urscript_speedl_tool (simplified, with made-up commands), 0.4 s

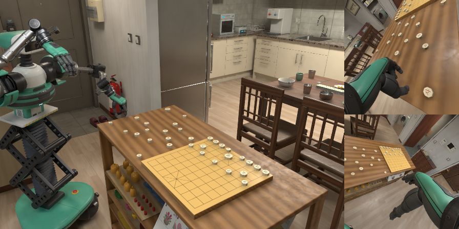R -497 323 1258, 0 100 0, 93 0 -37, 96, tips 15 -12 123, 21 106 124, 4 106 125, -13 107 122, -28 104 102. L -333 699 1617, 0 100 0, -96 0 28, 26, tips 15 -18 124, 15 -75 125, 6 -43 74, -10 -40 66, -21 -39 60. Base. Camera 751, -1 40 92, 100 2 0

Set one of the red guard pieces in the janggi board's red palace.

right: speedl(in_tool([0.000, 0.000, 0.000, 0.00, 0.00, 0.00]), a=5)
right: rq_move(0)
right: set_thumb([0.000, 0.000, 0.000])
right: set_index([0.000, 0.000, 0.000])
right: set_middle([0.000, 0.000, 0.000])
right: set_ring([0.000, 0.000, 0.000])
right: set_little([0.000, 0.000, 0.000])
left: speedl(in_tool([0.053, 0.080, 0.001, 0.02, -0.01, 0.17]), a=5)
left: rq_move(187)
left: set_thumb([0.000, 0.000, 0.000])
left: set_index([0.000, 0.000, 0.000])
left: set_middle([0.000, 0.000, 0.000])
left: set_ring([0.000, 0.000, 0.000])
left: set_little([0.000, 0.000, 0.000])
set_base([0.000, 0.000, 0.000])
